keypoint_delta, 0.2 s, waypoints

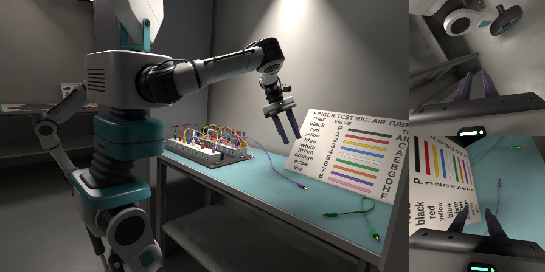R 375 207 975, 42 88 -24, -89 34 -30, 50. L -497 694 1165, 49 85 17, -82 52 -23, 30. Base. Camera 1207, 1 21 98, 100 -5 0

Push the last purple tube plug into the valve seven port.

R518518458485497451483471437 L500500501501500499500500499 B500500500
